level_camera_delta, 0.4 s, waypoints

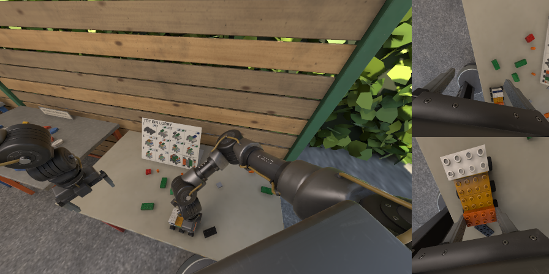R -62 748 190, 0 100 0, 26 0 96, 62. L -419 521 219, 0 100 0, 63 0 78, 110. Base. Camera 816, 0 69 72, 100 0 0

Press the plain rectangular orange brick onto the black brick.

R502501499500500500515 L500500501500500500500 B500500500
